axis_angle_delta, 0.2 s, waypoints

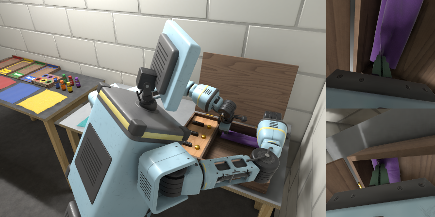R 716 -160 40, 30 18 -94, -81 -48 -35, 2. L 610 12 39, 30 18 -94, -81 -48 -34, 2. Base. Camera -197 -675 891, 42 71 -56, 85 -53 -3

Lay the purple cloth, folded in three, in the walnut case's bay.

right position: 0.6 0.3 -0.3; rotation: 0.11 -0.92 -0.37 0.2; gripper: 0.0
left position: 0.6 0.3 -0.3; rotation: 0.37 -0.93 -0.08 0.2; gripper: 0.0
